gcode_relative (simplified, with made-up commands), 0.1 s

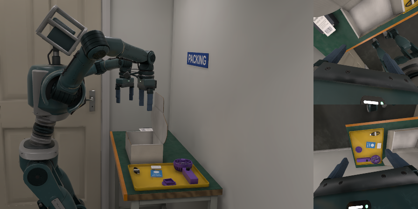R 390 -280 343, 0 0 -100, 0 100 0, 110. L 397 128 303, 0 0 -100, -76 -64 0, 110. Base. Camera -26 -1606 594, 33 93 -17, 94 -33 3

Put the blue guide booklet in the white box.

T1 G91 G1 X0.0 Y0.0 Z0.0 A0.0 B0.0 C0.0 S88.0
T2 G91 G1 X9.8 Y6.4 Z-2.0 A-1.5 B-0.5 C-2.0 S70.0
